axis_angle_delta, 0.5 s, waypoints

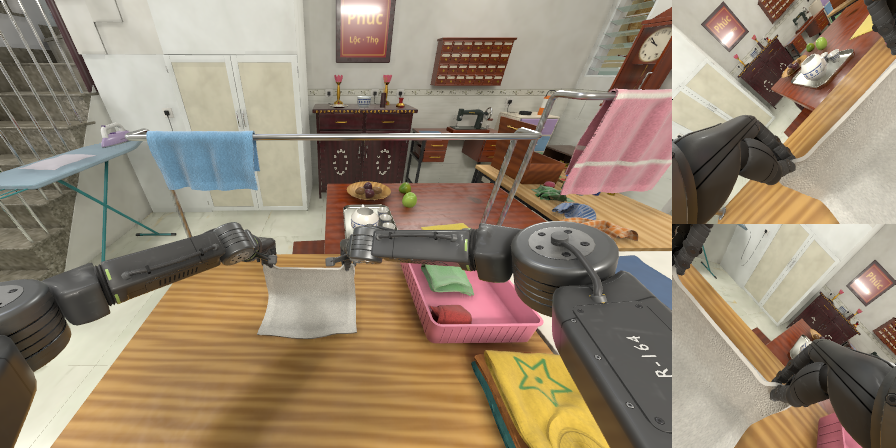R 669 -28 916, 16 3 -99, 97 19 16, 0, tips 13 30 106, 19 42 105, 1 42 106, -11 38 102, -23 40 92. L 670 183 919, 15 -3 -99, -98 15 -15, 0, tips 13 -36 103, 18 -42 105, 2 -40 106, -11 -38 102, -23 -40 92. Base. Head 0 32. Camera 145 1 1381, 85 0 -53, 0 -100 0

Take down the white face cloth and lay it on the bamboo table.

right position: -6.7 -0.1 -7.2; rotation: 0.20 -0.98 -0.01 16.7; thumb: 0.5 3.7 -2.0; index: -0.4 -2.0 -1.1; middle: 0.3 -1.1 -0.6; ring: 0.0 0.0 0.0; little: 0.0 0.1 0.0
left position: -7.8 0.2 -7.4; rotation: -0.11 -0.99 0.02 16.9; gripper: 0.1; thumb: 0.4 -2.8 -1.6; index: -0.2 1.9 -1.0; middle: 0.2 1.1 -0.6; ring: 0.0 -0.1 0.0; little: 0.0 -0.1 0.0
base: 0.0 0.0 0.0
head: 0.0 0.1
